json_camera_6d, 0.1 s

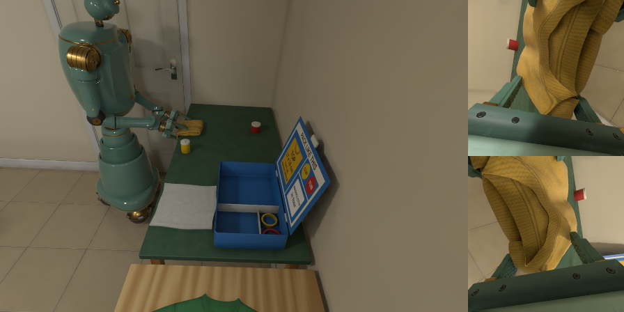R -320 -141 1573, 89 29 34, 44 -70 -56, 85. L -320 -213 1669, 90 42 16, -43 74 52, 84. Base. Camera 1597, 5 -80 -59
{"right": {"position": [-0.320, -0.141, 1.573], "rotation": [-0.073, -0.651, 0.756, 0.444, -0.700, -0.559], "gripper": 0.085}, "left": {"position": [-0.320, -0.213, 1.669], "rotation": [-0.100, 0.530, -0.842, -0.433, 0.739, 0.516], "gripper": 0.084}, "base": [0.000, 0.000, 0.000]}

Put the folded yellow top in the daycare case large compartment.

{"right": {"position": [-0.326, -0.142, 1.572], "rotation": [-0.074, -0.650, 0.757, 0.444, -0.701, -0.558], "gripper": 0.081}, "left": {"position": [-0.326, -0.214, 1.668], "rotation": [-0.100, 0.530, -0.842, -0.433, 0.739, 0.516], "gripper": 0.081}, "base": [0.000, 0.000, 0.000]}
